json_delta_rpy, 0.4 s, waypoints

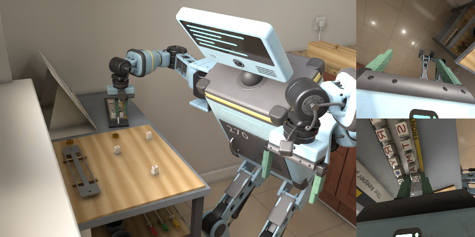R 270 -568 43, 1 -1 -100, -88 47 -1, 24. L 420 323 229, 0 0 -100, 0 -100 0, 110. Base. Camera 1056 626 697, -62 -65 -43, -74 68 3

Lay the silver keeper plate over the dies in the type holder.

{"right": {"position": {"x": 1.7, "y": 1.4, "z": 13.3}}}
